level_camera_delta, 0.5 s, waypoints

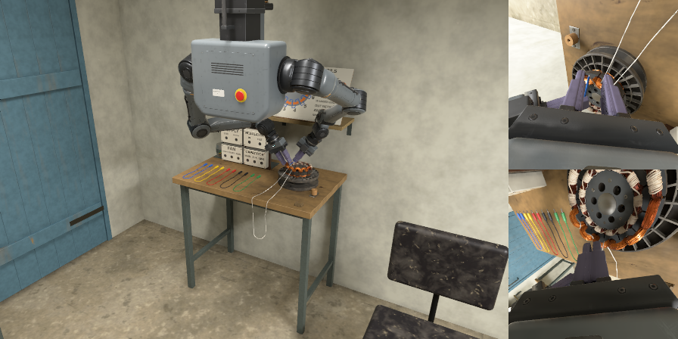R 219 716 1912, -52 82 23, 72 56 -41, 3. L 165 710 1867, 52 85 -6, -71 46 53, 28. Base. Camera 869, 0 37 93, 100 0 0

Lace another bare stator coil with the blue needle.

R484496468500485524497 L498478495465498486500 B500500500
